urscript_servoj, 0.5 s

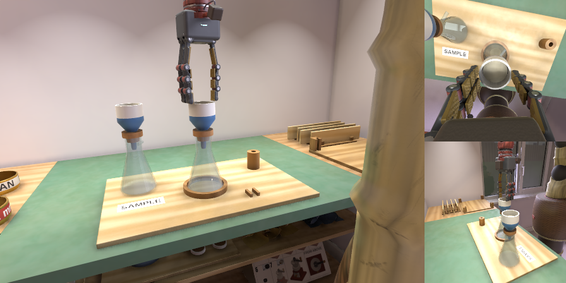R joints -36 12 18 92 0 57 0, 493 342 265, 1 0 -100, 59 -81 0, 63. Torso joints 212. Camera -109 263 310, 96 9 -26, 8 -100 -3
servoj([-0.6363, 0.2142, 0.3158, 1.6102, -0.0004, 0.9874, 0.0027])
rq_move(134)
set_torso([0.212])

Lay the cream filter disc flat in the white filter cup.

servoj([-0.6343, 0.1418, 0.3146, 1.6520, 0.0038, 0.9407, -0.0014])
rq_move(82)
